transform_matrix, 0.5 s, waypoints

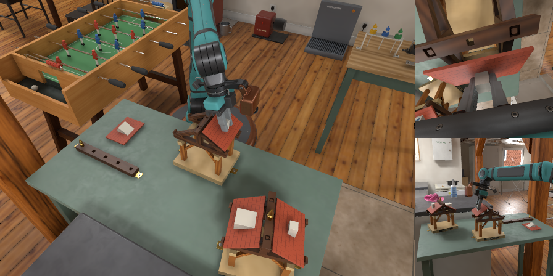R 380 473 215, -9 26 -96, -95 -30 0, 21. Camera 879 903 825, -49 -50 -71, -72 69 0
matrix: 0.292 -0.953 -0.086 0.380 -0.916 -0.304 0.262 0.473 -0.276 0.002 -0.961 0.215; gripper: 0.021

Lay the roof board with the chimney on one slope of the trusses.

matrix: 0.293 -0.953 -0.085 0.381 -0.916 -0.305 0.260 0.469 -0.273 0.002 -0.962 0.206; gripper: 0.000
